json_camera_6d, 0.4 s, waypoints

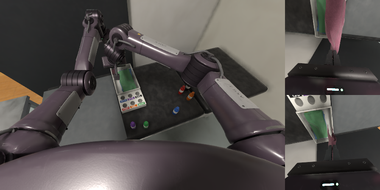R -171 -166 613, -29 2 96, -94 21 -29, 3. L -241 -324 707, -2 28 96, -94 32 -11, 3. Base. Camera 724, 0 -52 -85
{"right": {"position": [-0.171, -0.166, 0.613], "rotation": [0.205, 0.978, 0.037, -0.936, 0.207, -0.285], "gripper": 0.003}, "left": {"position": [-0.241, -0.324, 0.707], "rotation": [0.335, 0.907, -0.254, -0.942, 0.316, -0.111], "gripper": 0.003}, "base": [0.000, 0.000, 0.000]}

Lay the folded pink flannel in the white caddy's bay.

{"right": {"position": [-0.171, -0.114, 0.696], "rotation": [0.204, 0.978, 0.036, -0.936, 0.206, -0.285], "gripper": 0.005}, "left": {"position": [-0.240, -0.272, 0.790], "rotation": [0.334, 0.908, -0.254, -0.942, 0.316, -0.111], "gripper": 0.004}, "base": [0.000, 0.000, 0.000]}
